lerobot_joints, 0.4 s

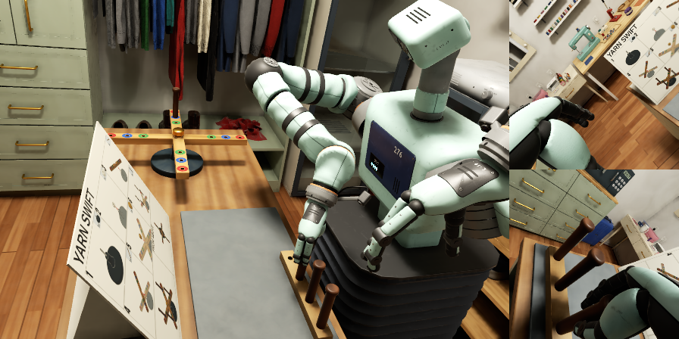R joints 111 22 -88 117 77 -76 108, 336 141 89, 0 0 -100, 70 71 0, 14, tips 13 25 105, 20 51 106, 6 51 106. L joints 72 125 -33 107 144 -92 45, 381 432 371, 0 0 -100, -100 0 0, 81, tips 13 10 103, 18 -89 104, 3 -90 105. Torso joints 219. Base. Camera 647 684 626, -27 -83 -50, -96 24 13
{"right_j1.pos": 111.2, "right_j2.pos": 21.6, "right_j3.pos": -87.9, "right_j4.pos": 117.3, "right_j5.pos": 76.9, "right_j6.pos": -75.7, "right_j7.pos": 107.9, "right_grip.pos": 17, "right_thumb_x.pos": 13.0, "right_thumb_y.pos": 24.7, "right_thumb_z.pos": 104.8, "right_index_x.pos": 19.8, "right_index_y.pos": 50.7, "right_index_z.pos": 105.9, "right_middle_x.pos": 5.6, "right_middle_y.pos": 51.3, "right_middle_z.pos": 105.6, "left_j1.pos": 71.6, "left_j2.pos": 125.5, "left_j3.pos": -32.9, "left_j4.pos": 107.3, "left_j5.pos": 143.6, "left_j6.pos": -92.3, "left_j7.pos": 44.5, "left_grip.pos": 100, "left_thumb_x.pos": 12.7, "left_thumb_y.pos": 10.3, "left_thumb_z.pos": 103.3, "left_index_x.pos": 17.8, "left_index_y.pos": -89.0, "left_index_z.pos": 104.3, "left_middle_x.pos": 3.5, "left_middle_y.pos": -89.5, "left_middle_z.pos": 105.2, "t1.pos": 219.5, "forward.pos": 0.0, "left.pos": 0.0, "turn_left.pos": 0.0}

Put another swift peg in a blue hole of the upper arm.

{"right_j1.pos": 111.2, "right_j2.pos": 21.6, "right_j3.pos": -87.9, "right_j4.pos": 117.4, "right_j5.pos": 77.0, "right_j6.pos": -75.7, "right_j7.pos": 107.9, "right_grip.pos": 0, "right_thumb_x.pos": 12.9, "right_thumb_y.pos": 31.1, "right_thumb_z.pos": 102.6, "right_index_x.pos": 19.8, "right_index_y.pos": 46.8, "right_index_z.pos": 103.9, "right_middle_x.pos": 4.7, "right_middle_y.pos": 46.9, "right_middle_z.pos": 104.3, "left_j1.pos": 71.6, "left_j2.pos": 125.5, "left_j3.pos": -32.9, "left_j4.pos": 107.3, "left_j5.pos": 143.6, "left_j6.pos": -92.3, "left_j7.pos": 44.5, "left_grip.pos": 100, "left_thumb_x.pos": 12.7, "left_thumb_y.pos": 10.3, "left_thumb_z.pos": 103.3, "left_index_x.pos": 17.8, "left_index_y.pos": -89.0, "left_index_z.pos": 104.3, "left_middle_x.pos": 3.5, "left_middle_y.pos": -89.5, "left_middle_z.pos": 105.2, "t1.pos": 219.5, "forward.pos": 0.0, "left.pos": 0.0, "turn_left.pos": 0.0}
